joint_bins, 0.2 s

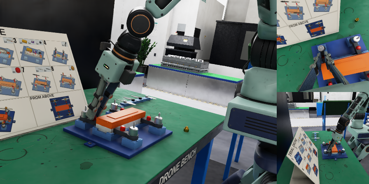R joints -81 35 -41 119 16 18 36, 425 305 67, 39 0 -92, -3 -100 -1, 13. Torso joints 345. Base. Camera -10 855 287, 47 -86 -21, -85 -50 13

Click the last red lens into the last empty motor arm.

130 130 130 128 129 126 128 14 128 128 128 128
